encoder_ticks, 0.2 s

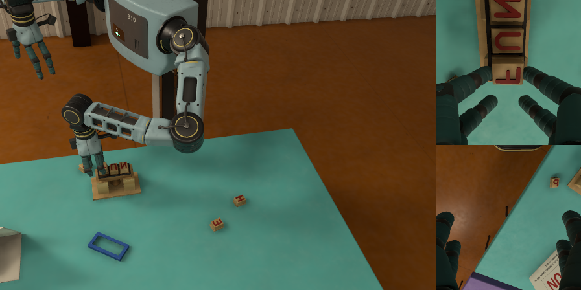R joints 87 28 -63 107 96 -115 -10, 403 -80 339, 0 0 -100, 0 100 0, 112, tips 19 -66 131, 19 66 131, -19 66 131, -19 -66 131. L joints 55 47 -69 113 -115 102 120, 406 194 106, -5 13 -99, 51 86 8, 29, tips 19 22 131, 19 -23 131, -19 -20 130, -19 20 130. Torso joints 678. Base. Camera 840 1009 1110, -55 -45 -70, -69 71 9
3043,2371,1333,3268,3138,735,1930,112,19,-66,131,19,66,131,-19,66,131,-19,-66,131,2673,2584,1266,3338,745,3205,3417,29,19,22,131,19,-23,131,-19,-20,130,-19,20,130,678,0,0,2048

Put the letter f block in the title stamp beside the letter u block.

3043,2371,1333,3268,3138,735,1930,112,19,-66,131,19,66,131,-19,66,131,-19,-66,131,2668,2579,1261,3334,736,3197,3418,14,19,19,131,19,-20,130,-19,-21,130,-19,21,130,678,0,0,2048
